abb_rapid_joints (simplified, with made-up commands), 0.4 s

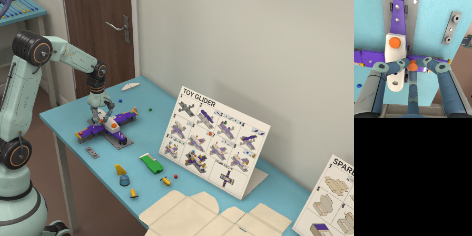R joints -15 9 113 -5 48 -139, 388 103 86, -1 -1 -100, -92 39 0, 18, tips 0 -16 146, 14 8 146, -15 9 146. Torso joints 157. Base. Camera -409 -1443 1300, 51 64 -57, 79 -62 0
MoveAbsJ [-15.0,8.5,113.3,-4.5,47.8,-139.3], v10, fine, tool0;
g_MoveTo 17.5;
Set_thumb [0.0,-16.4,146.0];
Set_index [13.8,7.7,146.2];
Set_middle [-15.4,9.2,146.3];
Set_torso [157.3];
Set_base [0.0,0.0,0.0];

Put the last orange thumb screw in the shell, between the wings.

MoveAbsJ [-18.8,15.3,102.8,-4.4,51.5,-156.7], v200, fine, tool0;
g_MoveTo 3.0;
Set_thumb [0.0,-6.4,140.8];
Set_index [0.3,1.0,138.7];
Set_middle [-2.4,1.6,139.4];
Set_base [0.1,0.0,0.0];
